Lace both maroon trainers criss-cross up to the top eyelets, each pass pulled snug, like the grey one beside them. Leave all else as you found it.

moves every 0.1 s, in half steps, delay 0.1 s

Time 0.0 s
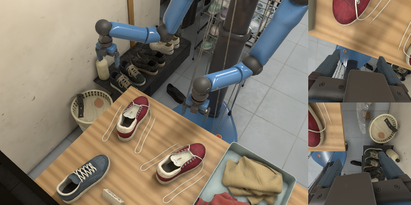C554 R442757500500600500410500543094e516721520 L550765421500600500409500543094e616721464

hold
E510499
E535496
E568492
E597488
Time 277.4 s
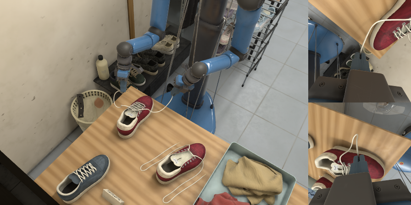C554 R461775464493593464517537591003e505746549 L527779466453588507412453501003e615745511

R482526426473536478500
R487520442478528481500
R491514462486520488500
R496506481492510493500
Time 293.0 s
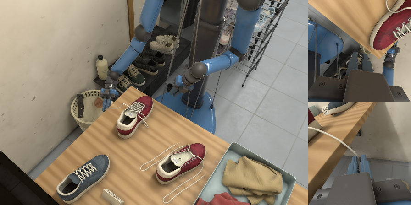C554 R432820464486530406403513519004e486742545 L527779466453588507412453501013e614745511

hold
hold
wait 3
R498480511502498496500
R498460524506498495500
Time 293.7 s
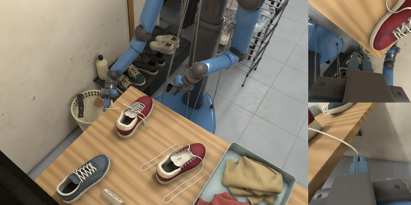C554 R432820464486531406403513518003e486742545 L527779466453588507412453501013e614745511

R502448533512498493500
R505440536517498492500
R511438532526492485500
R520440527539484478500
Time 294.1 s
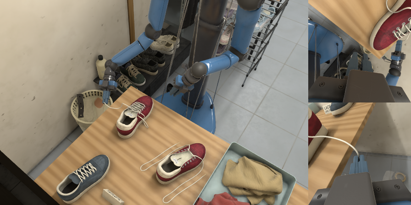C554 R433806472493545411403518517003e503746556 L527779466453588507412453501013e614745511

R524444525548490477500
R525448524554504482500
R527448522555520486500
R529448518552534489500
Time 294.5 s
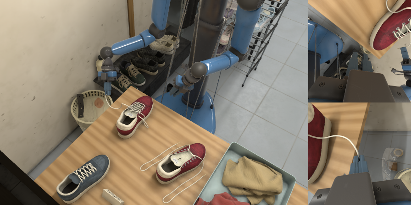C554 R438796477501573431406524525003e506747557 L527779466453588507412453501013e614745511

R533446510543546487500
R540446503536552485500
R548444497530556480500
R552442489526560475500
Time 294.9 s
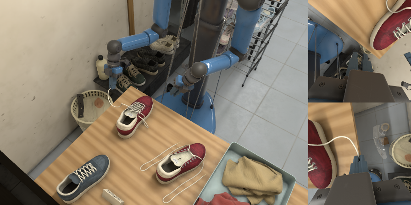C554 R447783480489592462429519567003e509747557 L527779466453588507412453501013e614745511

R552448479519564476500
R548456467512568476500
R535474451499570476500
R522494436485568476500
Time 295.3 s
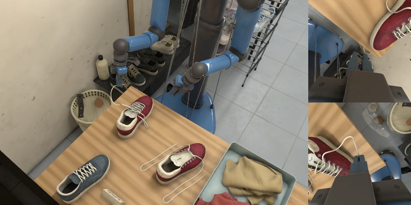C554 R456774474490596475468520592003e505746551 L527779466453588507412453501013e614745511

R508512424474564475500
R499524418467560472500
R494528419466558471500
R493526425466554468500
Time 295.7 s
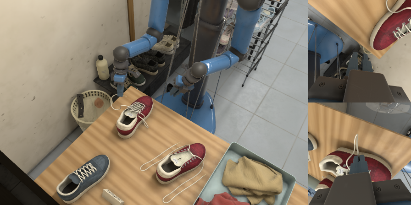C554 R458778456495591459525541588003e502745545 L527779466453588507412453501013e614745511

R495520441472544473500
R496514461481530482500
R497506480490516490500
R500502493
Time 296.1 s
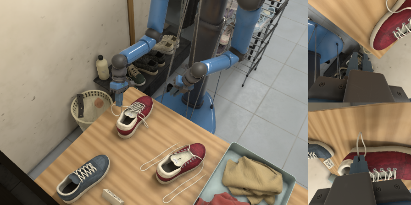C554 R457781446496585447551547572003e501745544 L527779466453588507412453501013e614745511

R499500498
hold
hold
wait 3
R500496500504496509500
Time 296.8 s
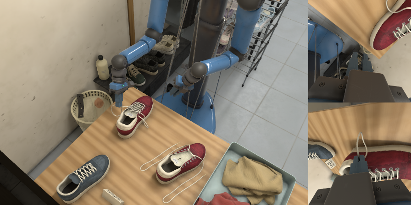C554 R457781446496585447551547572003e501745544 L527779466453588507412453501013e614745511

R500494497508490521500
R501492494511488524500
R498492494512490523500
R499492496512490523500
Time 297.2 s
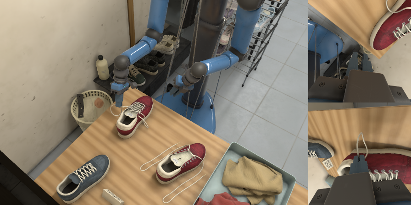C554 R457780445489586451541549577003e502745543 L527779466453588507412453501013e614745511

R499494496511490524500
R501494494511490524500
R502494496511488522500
R504496495508490517500
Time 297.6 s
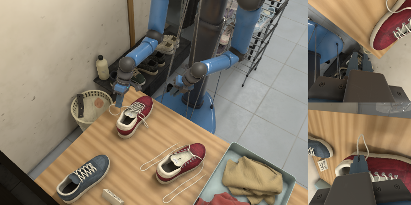C554 R456779444476587457526548584003e503744540 L527779466453588507412453501013e614745511

R505500494504492512500
R506502495
R505504496
R506504498498500494500
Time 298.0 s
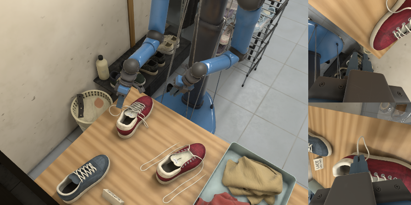C554 R458779443471587459517546587003e504744540 L527779466453588507412453501013e614745511

R509504498498502487500
R507506500494508479500
R508508501490514473500
R508508501487516470500
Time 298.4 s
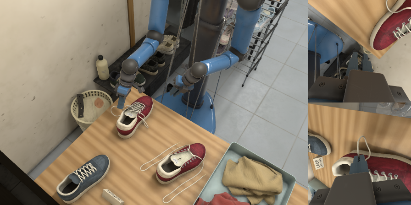C554 R459780443479588457526547584003e503744540 L527779466453588507412453501013e614745511

R510508500487516470500
R508506501486516471500
R507506500484514472500
R504506499484508472500
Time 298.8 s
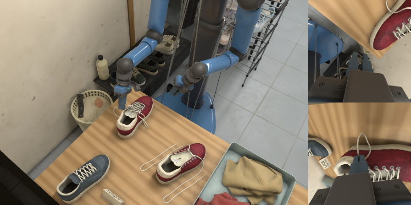C554 R461782443494586450547547575003e502745542 L527779466453588507412453501013e614745511

R503506498484500475500
R502504499491498484500
hold
R502500499500500500500
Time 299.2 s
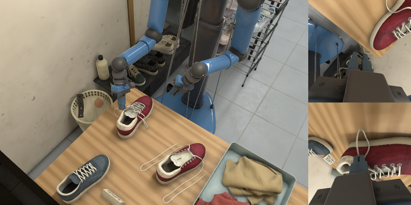C554 R461783443505581442554546570003e501745543 L527779466453588507412453501013e614745511

hold
R502500499500500500510
hold
hold
hold
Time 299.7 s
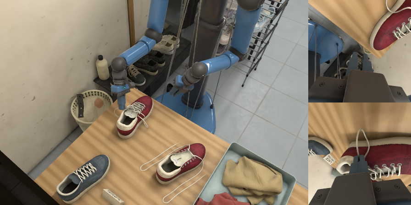C554 R461783443505581442555546570003e501745543 L527779466453588507412453501013e614745511

hold
hold
hold
hold
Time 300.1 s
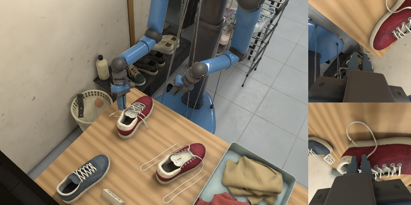C554 R461783442505581442555546570012e501745543 L527779466453588507412453501013e614745511

hold
hold
hold
hold
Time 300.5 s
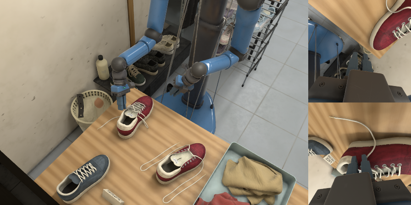C554 R461783442505581442555546570012e501745543 L527779466453588507412453501013e614745511

hold
hold
hold
R497486512500500500508
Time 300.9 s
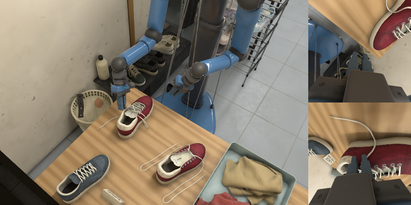C554 R461783442505581442555546570012e501745543 L527779466453588507412453501013e614745511

R486474521502504496500
R469478508510526487500
R454488489519548478500
R449496479525560476500
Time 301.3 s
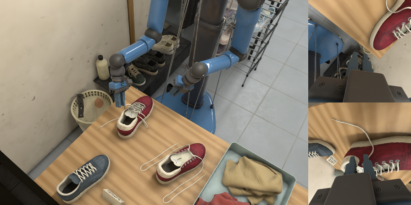C554 R457779445503584446567539564020e498744540 L527779466453588507412453501013e614745511

R450502473523564478500
R453506471522566479500
R455512474521568482500
R455526477520568483500
